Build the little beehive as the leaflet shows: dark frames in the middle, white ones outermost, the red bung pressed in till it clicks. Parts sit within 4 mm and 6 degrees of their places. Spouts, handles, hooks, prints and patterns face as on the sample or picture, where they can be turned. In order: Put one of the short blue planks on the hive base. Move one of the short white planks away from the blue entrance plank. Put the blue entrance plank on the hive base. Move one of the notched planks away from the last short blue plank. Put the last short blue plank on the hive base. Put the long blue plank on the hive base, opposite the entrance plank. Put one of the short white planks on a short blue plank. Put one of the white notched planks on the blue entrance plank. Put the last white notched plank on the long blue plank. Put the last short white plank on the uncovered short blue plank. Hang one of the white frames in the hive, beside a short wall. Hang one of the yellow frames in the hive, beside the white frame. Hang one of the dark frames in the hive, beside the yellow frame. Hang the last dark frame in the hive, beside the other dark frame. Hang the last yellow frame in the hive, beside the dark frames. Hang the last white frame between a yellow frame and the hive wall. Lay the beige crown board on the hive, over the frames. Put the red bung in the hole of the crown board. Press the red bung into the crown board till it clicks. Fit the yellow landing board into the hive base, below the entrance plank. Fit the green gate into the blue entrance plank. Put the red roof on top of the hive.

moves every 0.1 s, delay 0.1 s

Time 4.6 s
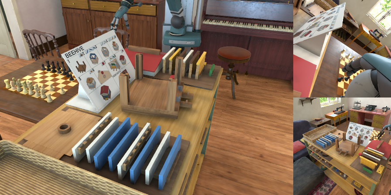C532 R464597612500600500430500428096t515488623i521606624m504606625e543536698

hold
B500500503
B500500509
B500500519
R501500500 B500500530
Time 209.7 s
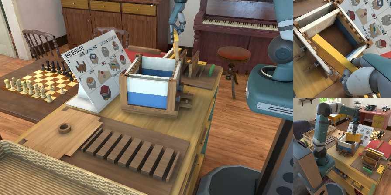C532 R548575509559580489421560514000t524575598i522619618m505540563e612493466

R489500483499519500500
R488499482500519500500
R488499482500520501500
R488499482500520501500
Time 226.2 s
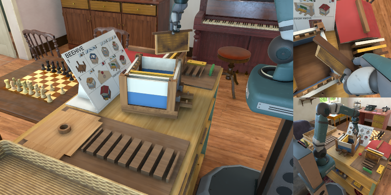C532 R535575500508580440490560579000t524577597i522618618m505540564e611493465

R465501462500519500500
R465503463500519500500
R465505464500519501500
R468506467500518501500
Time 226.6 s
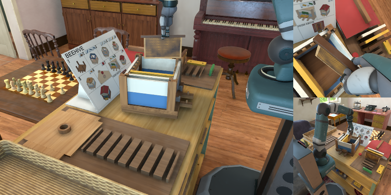C532 R519576484491580440512560579000t524577597i522618618m505540564e605494463

R473506472500515501500
R482508481500510500500
R491508490500505500500
R497505497
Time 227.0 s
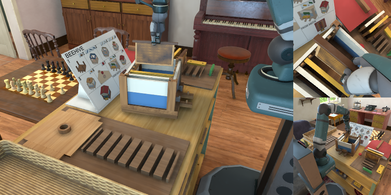C532 R510580476482580443524560576000t524577597i522618618m505540564e599496461

R500502499500501501500
hold
hold
R499507500
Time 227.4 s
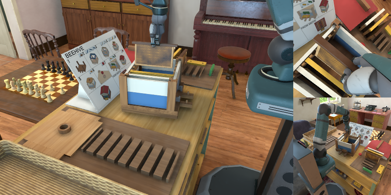C532 R510580475481580443525560576000t524577597i522618618m505540564e599496461

R499516500500501500500
R499526498
R499532495
R499534494
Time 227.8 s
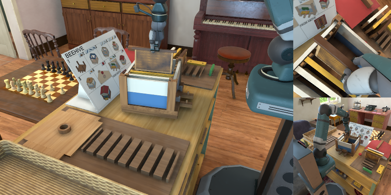C532 R510589475481580443525560576000t524577597i522618618m505540564e597497461

R499535494
R499533495
R499530496
R499522497
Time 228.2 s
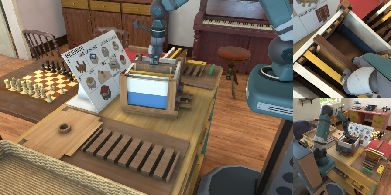C532 R509605472481580443525560576000t524577597i522618618m505540564e590501462

R500515499
R501510500
R501508500
R500504500
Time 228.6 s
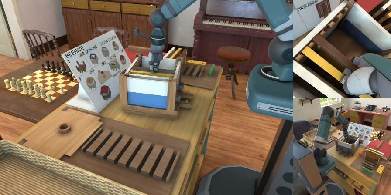C532 R509610472480580443525560576000t524577596i522619618m505540564e588502462

hold
hold
Rt500500501i501508495
R500502499500500500500t501500500i502510492
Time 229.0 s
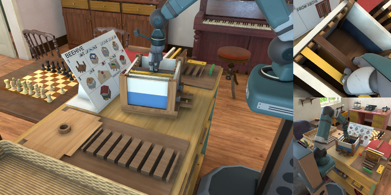C532 R509610472480580443525560576000t524578596i523621617m505540564e588502462

Rt500499500i503508493
Rt500499500i503509492
Rt500500501i502513488
Ri500510491
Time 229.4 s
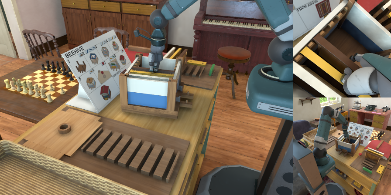C532 R509610472480580443525560576000t524577595i526634605m505540564e588502462

Ri500505495
hold
hold
R500492498
R500482498500501500500
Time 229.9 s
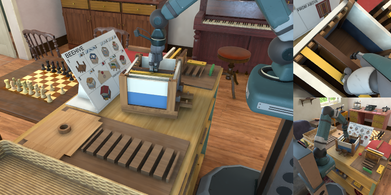C532 R509610472480580443525560576000t524578596i526639601m505540564e588502462

R503477508500506500500
R507479521500511500500i500500501
R509482531500516500500
R511484536500519500500
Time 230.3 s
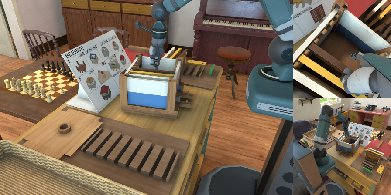C532 R511601477473580446533560572000t524578596i526640601m505540564e594499463

R511485537500519500500
R511487538500519499500
R511490538500520499500
R512495539500520500500
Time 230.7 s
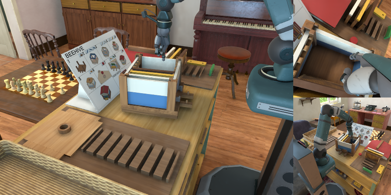C532 R515595494459580455553560560000t524578596i526639601m505540564e598498467

R512500539500519500500
R512505539500519500500
R512508539500520500500
R512508540500520500500
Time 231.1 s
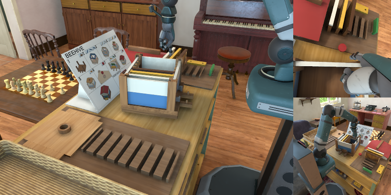C532 R520596511448580469568560542000t524578596i526639601m505540564e599499473

R513508540500519500500
R513509540500519500500
R513508541500520500500
R514509541500520500500
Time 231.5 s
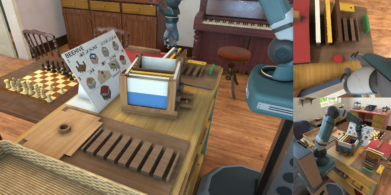C532 R525599529442580485577560521000t524578596i526639601m505540564e598501480

R515509541500520500500
R515509541500520500500
R515508541500519500500
R515508541500519500500
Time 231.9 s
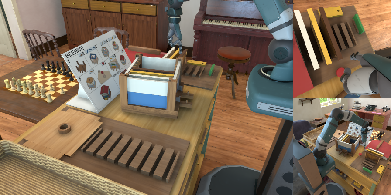C532 R532603547440580502580560497000t524578596i526639601m505540564e597506489

R515508541500520500500
R516509541501520501500
R516509539501519501500
R514507535500516500500
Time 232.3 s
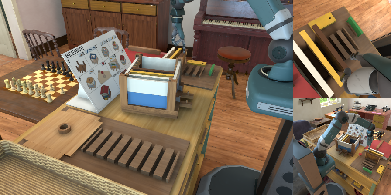C532 R539606565443580519576560475000t524578596i526639601m505540564e597511498

R511505526500512500500
R507504518500509500500
R504501509
hold
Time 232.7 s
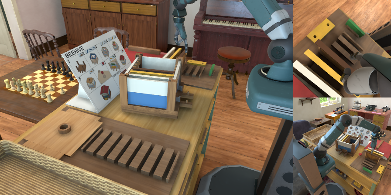C532 R543608576447580528571560462000t524578596i526639601m505540564e597515502

hold
R499500499
hold
hold
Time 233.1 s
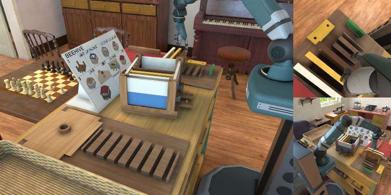C532 R543608576447580528570560462000t524578596i526639601m505540564e597515502

Rt507500498i503471520
hold
Rt507500498i502477514
hold
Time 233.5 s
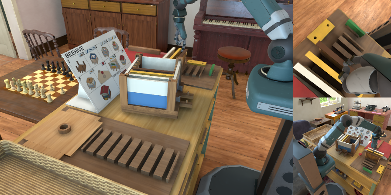C532 R543608576447580528570560462000t531578595i529612621m505540564e597515502

hold
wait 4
Rt493501500i495514493
Ri496521488
Rt494501500i497519488
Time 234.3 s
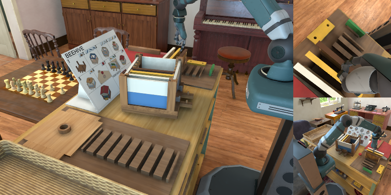C532 R543608576447580528570560462000t529578594i526618618m505540564e597515502

Ri500515488
Ri501509492
hold
hold
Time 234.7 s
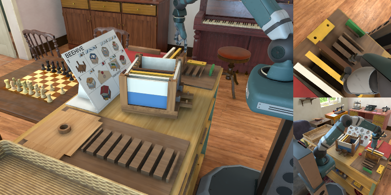C532 R543608576447580528570560462000t525579594i525636605m505540564e597515502

hold
hold
R500509500
R499518500
R499526500
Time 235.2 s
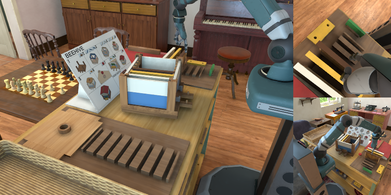C532 R543611576447580528571560462000t525579594i526638603m505540564e596517503

R499528500
R500526500
R500520500
R501515499
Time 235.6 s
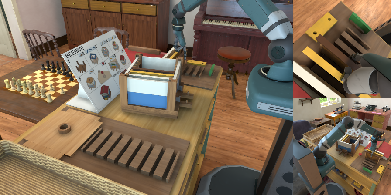C532 R543621576447580528571560462000t525579594i526638603m505540564e595520506

R502510499
R502505499t499500500
hold
hold
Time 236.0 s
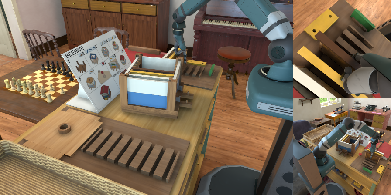C532 R544625576447580528570560462000t525579594i526638603m505540564e594521507

hold
Ri498494506
hold
Ri498493506
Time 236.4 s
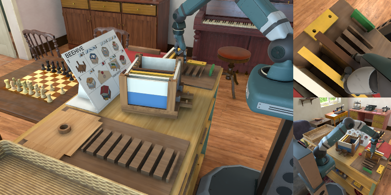C532 R544625576447580528570560462000t525579594i524634607m505540564e594521507

Rt499500500i499490508
Ri499491507
Ri499492506
Ri499488507
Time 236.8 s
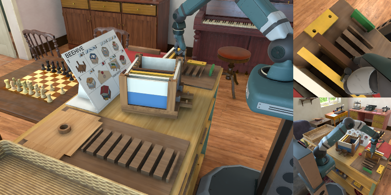C532 R544625576447580528570560462000t524577596i523626614m505540564e594521507

hold
Rt500503496i499491505
Rt501505495i499493504
hold
hold
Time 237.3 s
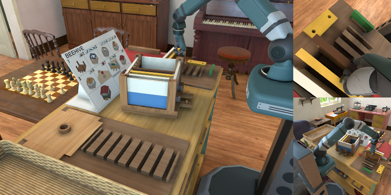C532 R544625576447580528571559462000t524576598i523623615m505540564e594522507

R502497499
R506491497
R506478497i499491505
R505466498i499493504
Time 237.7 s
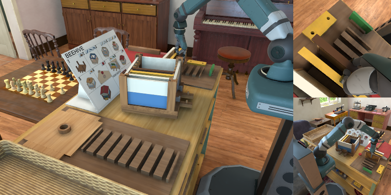C532 R546623575447580528571560462000t524576598i523622617m505540564e595520506

R503457498
R502451499t501506493i500497502
R501449499
R501451499500499500500i500496502
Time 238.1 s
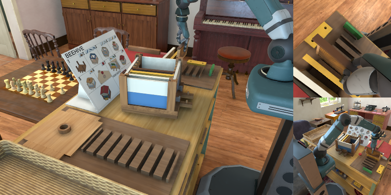C532 R547601574447580529570560462000t524576598i522620618m505540564e600511499

R499458497500494500500
R498468493500488500500
R497481490500484500500
R496491489500482500500
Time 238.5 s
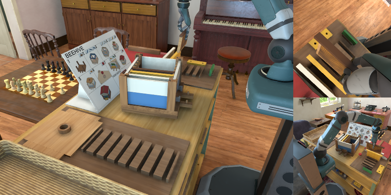C532 R546587571443580521575561474000t525577597i522619618m505540564e603506495

R497496489500481500500
R497498489500480500500
R498498489500480500500
R499498488500481500500
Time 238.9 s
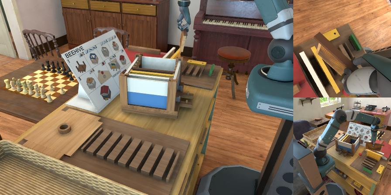C532 R545586566440580503580561496000t525577597i522619618m505540564e604505492

R499498489500481500500
R499497489500481499500
R500498489499481499500
R500498489500481500500
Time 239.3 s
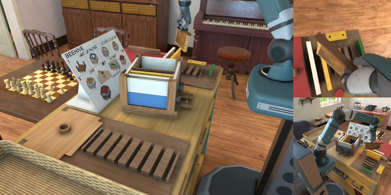C532 R544585560441580486578560518000t525577597i522619618m505540564e605503490

R500498490500480500500
R501497490500480500500
R501497490500481500500
R501497490500481500500
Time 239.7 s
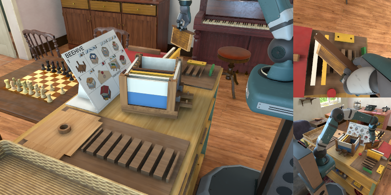C532 R545585555448580470569560540000t525577597i522619618m505540564e606502488

R501498491500481500500
R502498491500481500500
R502498491500481500500
R502497492500481500500
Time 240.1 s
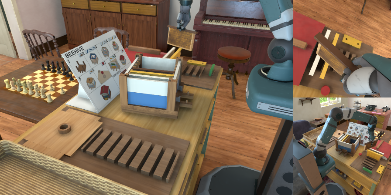C532 R546584551458580457555560558000t525577597i522619618m505540564e607501487

R502497493500481500500
R503498493500481500500
R503498493500480500500
R503498493500481500500
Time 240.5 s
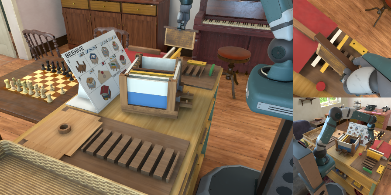C532 R547583547473580447536560571000t525577597i522619618m505540564e607500486

R502498494500481500500
R502497494500481500500
R503497495500481500500
R503498495500481500500
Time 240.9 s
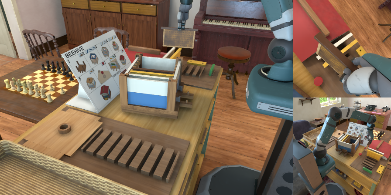C532 R548582545487580441517560578000t525577597i522619618m505540564e607500485

R503498496500481500500
R502497496500481500500
R502497496500481500500
R502498496500480500500
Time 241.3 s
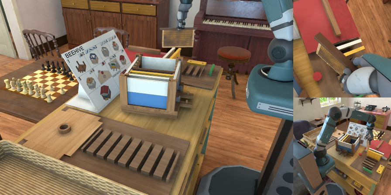C532 R550581543506580440492560579000t525577597i522619618m505540564e607499485

R502498497500480500500
R501498498500481500500
R501497498500481500500
R501497498500481500500
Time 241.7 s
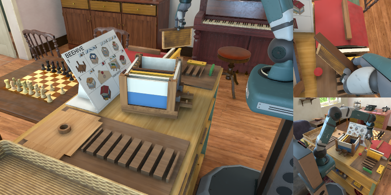C532 R552580542523580444469560574000t525577597i522619618m505540564e607500485

R501497498500481500500
R501498499500481500500
R501498499500481500500
R500498499500481500500
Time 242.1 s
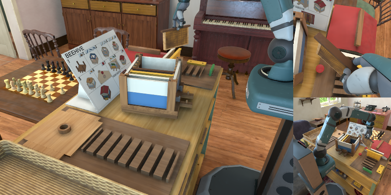C532 R553580542536580452452560564000t525577597i522619618m505540564e606500485

R499498499500481500500
R499498500500481500500
R499498500500481500500
R498497500500481500500
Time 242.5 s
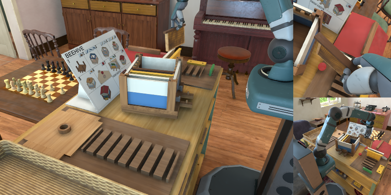C532 R553579542550580466434560545000t525577597i522619618m505540564e605500485

R498497499500481500500
R498498500500481500500
R498498500500481500500
R497498500500481500500
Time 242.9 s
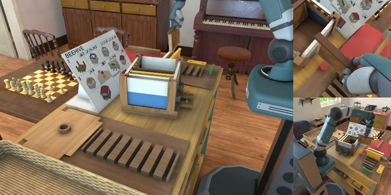C532 R552578542557580479425561527000t525577597i522619618m505540564e604501485

R496497500500481501500
R496497500500480501500
R496498500500480500500
R495498500500482500500
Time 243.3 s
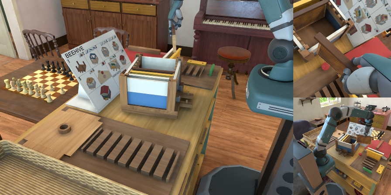C532 R551577543560580499420560502000t525577597i522619618m505540564e603501484

R497498500500489500500
hold
hold
hold
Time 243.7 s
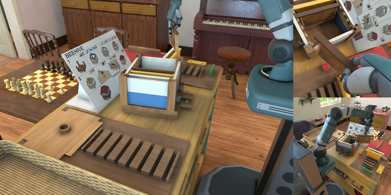C532 R550576544560580504420560494000t525577597i522619618m505540564e602501484

R497499499500492500500
R495498499500484500500
R494498499500481500500
R493498498500481500500
